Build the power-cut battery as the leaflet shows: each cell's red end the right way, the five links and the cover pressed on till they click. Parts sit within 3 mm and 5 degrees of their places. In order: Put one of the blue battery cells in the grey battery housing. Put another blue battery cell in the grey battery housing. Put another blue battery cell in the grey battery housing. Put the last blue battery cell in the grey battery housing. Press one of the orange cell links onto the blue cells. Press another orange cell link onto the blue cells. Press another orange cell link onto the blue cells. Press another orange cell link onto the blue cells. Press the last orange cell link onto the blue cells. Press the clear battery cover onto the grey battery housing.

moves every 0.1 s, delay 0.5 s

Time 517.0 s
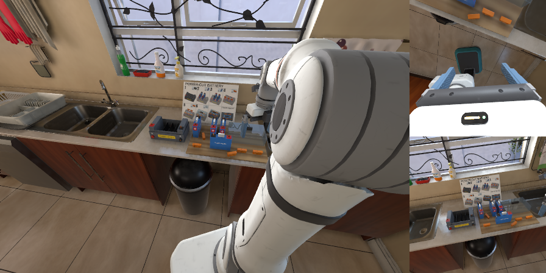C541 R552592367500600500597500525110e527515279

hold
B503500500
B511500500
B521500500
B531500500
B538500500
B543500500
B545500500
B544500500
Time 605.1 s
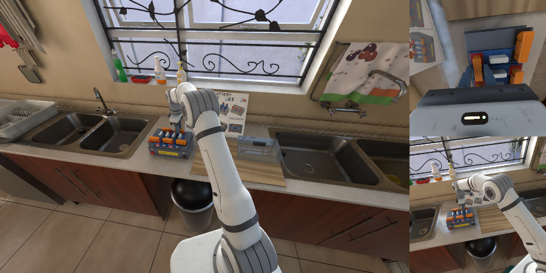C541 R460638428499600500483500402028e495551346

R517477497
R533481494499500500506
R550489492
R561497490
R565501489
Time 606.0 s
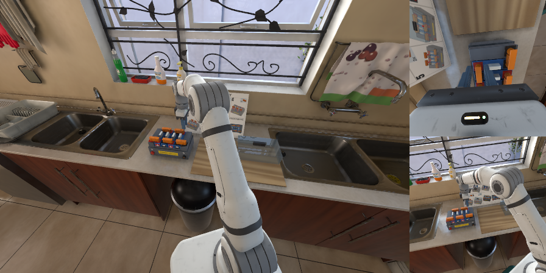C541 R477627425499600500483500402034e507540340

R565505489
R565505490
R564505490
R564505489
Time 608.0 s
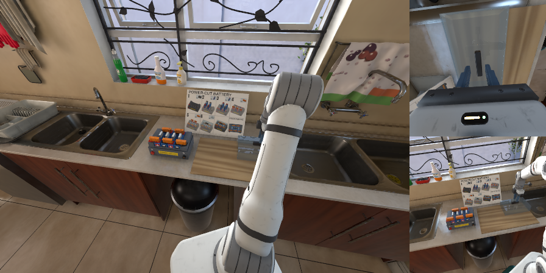C541 R580638408500600500483500402034e549535332

R500508500
R500502500
hold
R500500500500500500466
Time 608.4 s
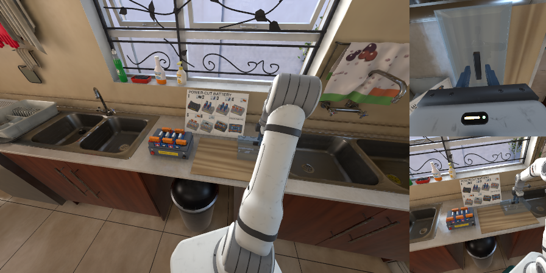C541 R580645407500600500484500401034e550537334

hold
hold
hold
hold
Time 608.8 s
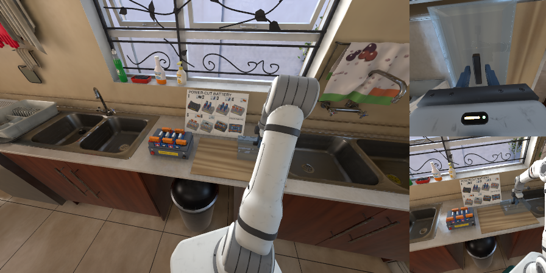C541 R580647407500600500483500401034e550538335

hold
hold
hold
hold
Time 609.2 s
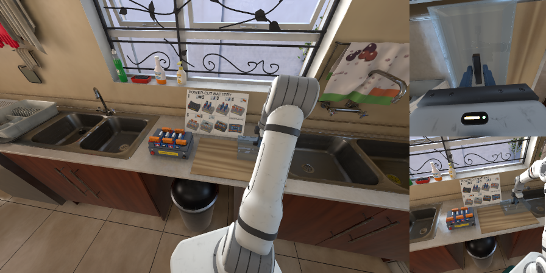C541 R580647407500600500484500401016e550538335

hold
R499489500
R498477500
R491459501
R482447502
R467448503
R455457503
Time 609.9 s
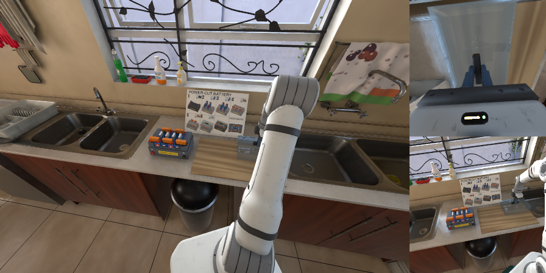C541 R579646407500600500483500401015e549537334

R445470504
R439481505
R436490505
R435494505
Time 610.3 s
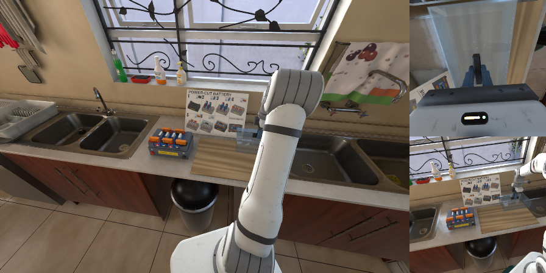C541 R572627408500600500483500401015e543531327

R435496505
R435496505
R435496505
R435495505
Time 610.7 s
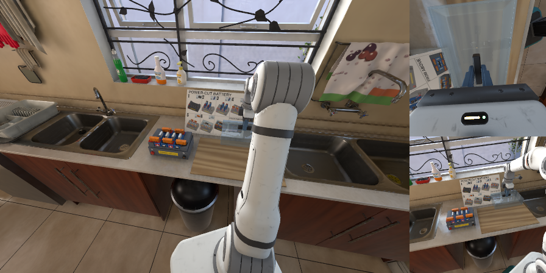C541 R546617410500600500483500401015e533527323

R435495505
R435496505
R435496505
R435495505
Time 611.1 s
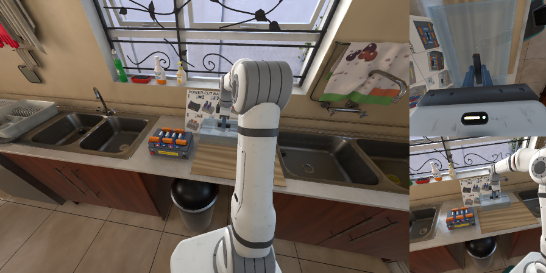C541 R518616412500600500483500401015e523528324

R435496505
R435496505
R436498506
R440500505
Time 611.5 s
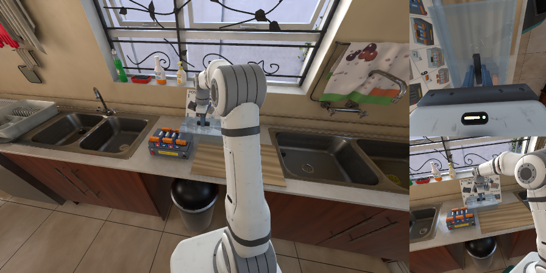C541 R490614415500600500483500401015e513531328

R454503503
R471505502
R488503501501501501500
R497500500
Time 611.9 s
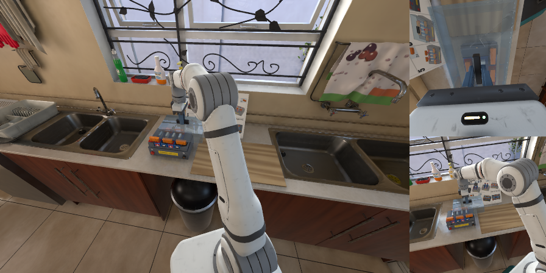C541 R463613417500600500483500401015e500538334

R500498499500500500500
hold
R501499500
hold
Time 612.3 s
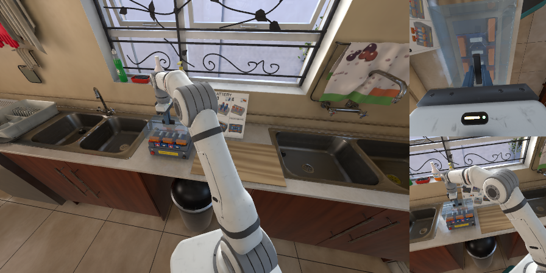C541 R448615418500600500483500401015e493543337

hold
hold
R501499499
hold
